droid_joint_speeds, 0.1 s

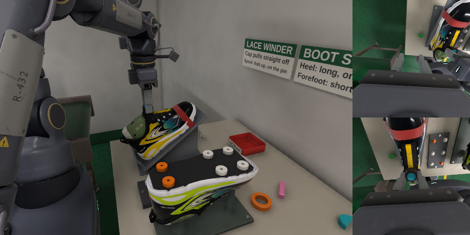R joints -65 53 -14 67 -1 79 54, 356 203 1009, 0 -1 -100, 0 -100 1, 31. L joints 70 -5 55 95 -15 83 -13, 354 364 1084, 0 0 -100, 1 -100 0, 40. Torso joints 469. Base. Camera 253 -378 1247, 29 86 -43, 95 -32 -2

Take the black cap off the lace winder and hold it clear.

[-0.14, -0.01, -0.25, -0.10, 0.19, 0.13, -0.11, 1.00, 0.00, -0.01, -0.01, 0.01, 0.01, -0.01, -0.01, 0.64, 0.002, 0.000, 0.000, 0.00]
